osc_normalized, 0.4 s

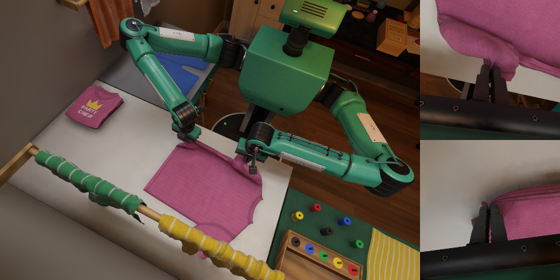R 461 -252 839, -10 1 -100, 6 100 1, 4. L 457 11 893, -9 0 -100, 8 -100 -1, 4. Base. Camera 871 -35 1664, -48 -14 -87, -42 90 9

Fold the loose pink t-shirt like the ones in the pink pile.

[0.141, -0.007, 0.029, 0.002, 0.158, 0.000, 0.88, 0.315, -0.026, 0.040, -0.001, 0.151, -0.225, 0.89, 0.000, 0.000, 0.000]
